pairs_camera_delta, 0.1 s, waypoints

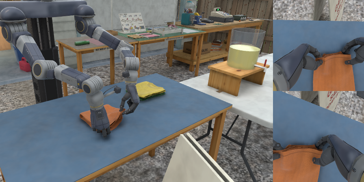R -154 169 1107, -11 48 87, 32 85 -42, 45, tips 15 16 124, 24 77 126, 6 75 125, -10 40 67, -21 40 59. L -69 98 1182, -62 75 23, -76 -65 10, 1, tips 19 -42 123, 24 -59 126, 10 -57 125, -10 -43 56, -22 -42 51. Base. Camera 639, 3 -91 -41

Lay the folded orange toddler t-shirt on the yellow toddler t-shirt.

R: position x=+2 y=+5 z=+0 rotation rx=-4.3 ry=+1.5 rz=-2.7 grip=-31 thumb thumb_x=+1 thumb_y=+22 thumb_z=-4 index index_x=-1 index_y=-12 index_z=-2 middle middle_x=+0 middle_y=-10 middle_z=-2 ring ring_x=+0 ring_y=+0 ring_z=-3 little little_x=+0 little_y=+0 little_z=-2 | L: position x=+0 y=-1 z=+0 grip=-1 thumb thumb_x=+0 thumb_y=-26 thumb_z=-12 index index_x=-4 index_y=+16 index_z=-7 middle middle_x=-4 middle_y=+15 middle_z=-8 ring ring_x=+0 ring_y=+0 ring_z=+0 little little_x=+1 little_y=+2 little_z=+2 | base forward=+0 left=+0 turn_left=+0.0
